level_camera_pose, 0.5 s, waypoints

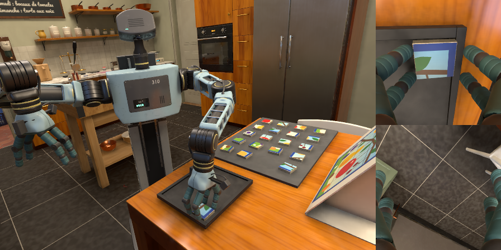R -408 266 525, 0 100 1, 100 0 -7, 112, tips 19 -66 131, 19 66 131, -19 66 131, -19 -66 131. L 1 486 538, -10 99 -10, -68 -14 -71, 54, tips 19 35 131, 19 -35 131, -19 -36 131, -19 35 131. Base. Camera 526, -3 36 93, 100 9 0
R398566381500600501600500493112t500500500i500500500m500500500r500500500 L500621385490599490432486429054t500500500i500500500m500500500r500500500 B500500500

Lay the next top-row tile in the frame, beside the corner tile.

L504614387491599490431486429059t500503500i500498500m500498500r500503500
